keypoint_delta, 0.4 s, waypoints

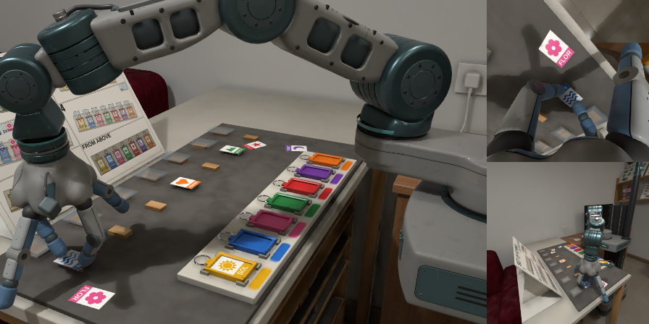R -246 400 605, 5 99 9, -89 0 45, 28, tips 0 -22 158, 116 0 145, 0 26 158, -113 0 146. Camera 1276, 0 39 92, 100 0 0

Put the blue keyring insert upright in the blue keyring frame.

R521462503487499506513499493t500504498i500500500m500493497r501500501
